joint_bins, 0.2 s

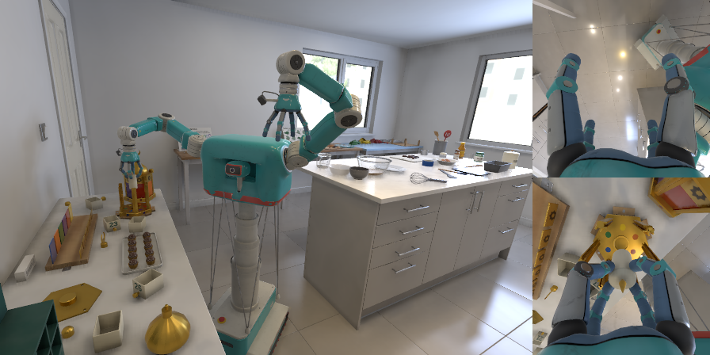R joints 86 129 -89 124 -74 81 61, 246 -537 199, -1 0 -100, -64 77 0, 32, tips 0 -21 123, 24 0 123, 0 24 123, -22 0 123. L joints 138 77 -95 88 -50 114 -47, 377 318 483, 0 0 -100, 0 -100 0, 126, tips 0 73 123, 73 0 123, 0 -73 123, -73 0 123. Torso joints 416. Base. Camera 1187 588 577, -89 -37 -27, -39 92 4

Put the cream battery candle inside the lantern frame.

125 127 125 130 125 122 130 35 128 128 128 128 128 128 128 128 128 128 128 128 128 128 128 128 128 128 128 255 128 128 128 128 128 128 128 128 128 128 128 128 128 128 128 128
